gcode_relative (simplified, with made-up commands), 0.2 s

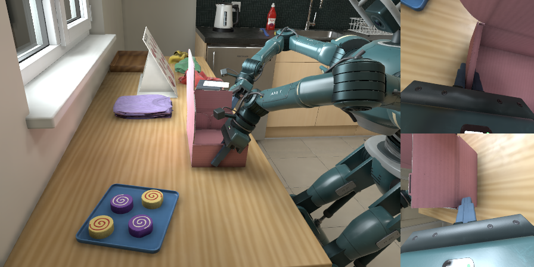R 479 -156 70, 47 59 -65, 26 -80 -54, 0. L 546 107 25, 51 2 -86, 4 -100 1, 9. Base. Camera 646 887 488, -6 -90 -43, -100 5 4

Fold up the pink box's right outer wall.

T1 G91 G1 X0.0 Y0.0 Z0.0 A0.0 B0.0 C0.0 S0.3
T2 G91 G1 X0.0 Y0.0 Z0.0 A0.0 B0.0 C0.0 S0.2
